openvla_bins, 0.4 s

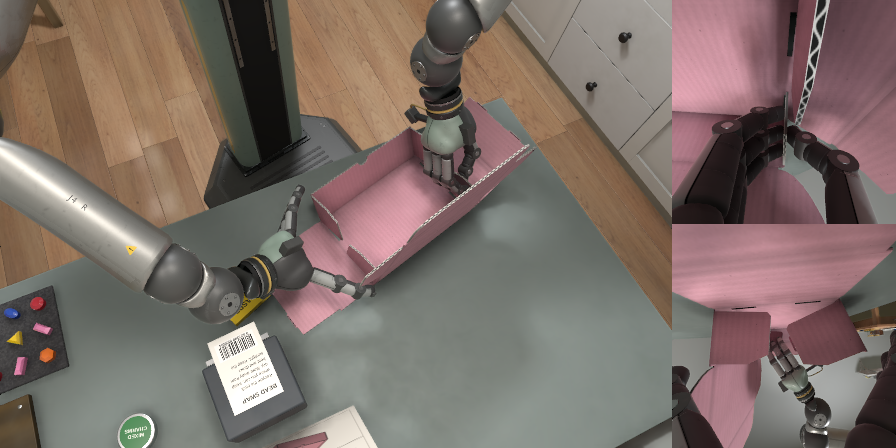R 0 27 831, 70 -30 64, -61 -72 33, 126, tips 0 -102 125, 23 103 129, 0 101 130, -23 101 129. L 218 -77 895, 30 72 63, 79 -55 26, 0, tips 0 9 144, 23 -7 146, 0 -5 146, -23 -4 145. Base. Camera 835, 0 -42 -91

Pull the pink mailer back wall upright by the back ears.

135 124 135 128 128 128 255 128 128 128 128 128 128 128 128 128 128 128 128 128 129 132 115 139 123 0 128 128 128 128 128 128 128 128 128 128 128 128 128 128 128
